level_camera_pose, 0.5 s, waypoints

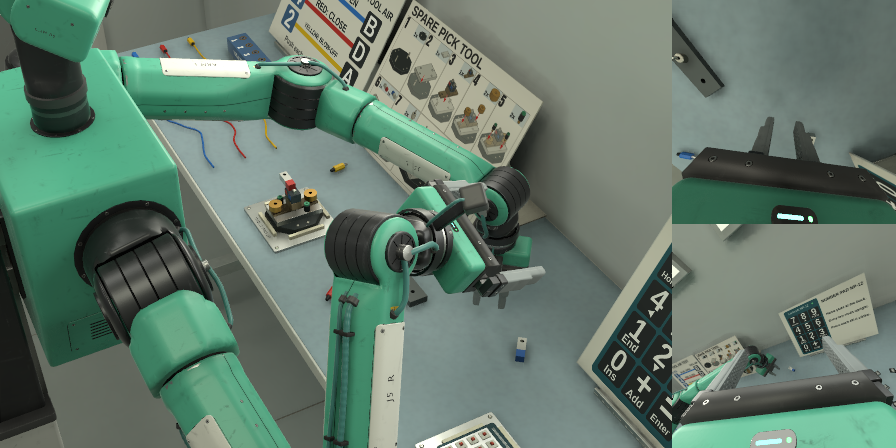R 169 764 899, 72 40 56, 46 33 -82, 110. L 222 1187 1236, 0 100 -1, 97 0 -24, 30. Base. Camera 2125, -1 64 77, 100 2 0
R542691475572540556546533418110 L555797559500600499597500476030 B500500500

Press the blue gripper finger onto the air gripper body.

R543692473572540557546534418110 L556797558499600499597500476030 B502409501
